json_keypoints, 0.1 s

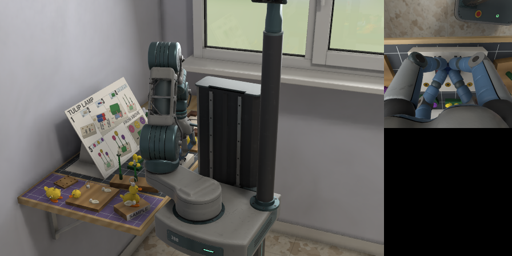R -303 -282 75, 0 0 -100, 76 -65 0, 12, tips 0 -16 156, 16 0 156, 0 15 156, -15 0 156. Base. Camera 1116 592 967, -78 -45 -42, -49 87 -2
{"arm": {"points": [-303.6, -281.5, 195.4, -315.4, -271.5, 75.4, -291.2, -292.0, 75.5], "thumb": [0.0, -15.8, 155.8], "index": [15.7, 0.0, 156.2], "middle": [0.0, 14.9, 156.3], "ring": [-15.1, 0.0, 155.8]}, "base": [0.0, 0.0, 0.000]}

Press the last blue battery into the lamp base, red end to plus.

{"arm": {"points": [-303.7, -281.6, 194.3, -311.1, -275.4, 74.3, -295.7, -288.2, 74.3], "thumb": [0.0, -1.2, 147.3], "index": [-7.3, 0.0, 142.2], "middle": [0.0, -8.1, 141.3], "ring": [7.4, 0.0, 141.3]}}
